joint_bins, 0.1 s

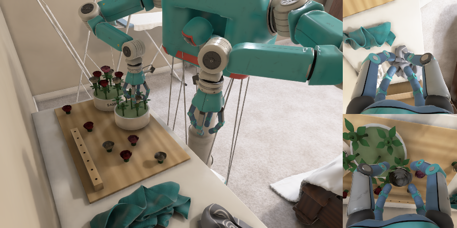R joints 57 51 -85 129 59 -80 57, 283 -184 183, 0 0 -100, 81 59 0, 54, tips 0 -34 123, 34 0 123, 0 33 123, -33 0 123. L joints 67 63 -68 119 -95 86 -96, 390 238 310, -1 0 -100, -97 -25 1, 26, tips 0 20 123, 20 0 123, 0 -20 123, -20 0 123. Torso joints 634. Base. Camera 849 507 723, -62 -53 -58, -67 74 4

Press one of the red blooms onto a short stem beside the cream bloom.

131 134 131 132 134 127 126 107 128 128 128 128 128 128 128 128 128 128 128 128 128 128 128 128 128 128 128 54 128 128 128 128 128 128 128 128 128 128 128 128 128 128 128 128
